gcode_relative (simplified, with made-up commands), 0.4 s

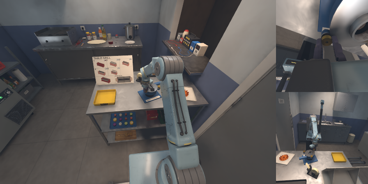R 638 54 984, 0 0 -100, 63 -77 0, 24. Base. Head -6 44. Camera 21 176 1580, 71 -7 -70, -10 -100 0

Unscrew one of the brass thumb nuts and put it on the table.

G91 G1 X-3.9 Y-8.9 Z0.1 A-0.3 B-0.3 C49.9 S18.2
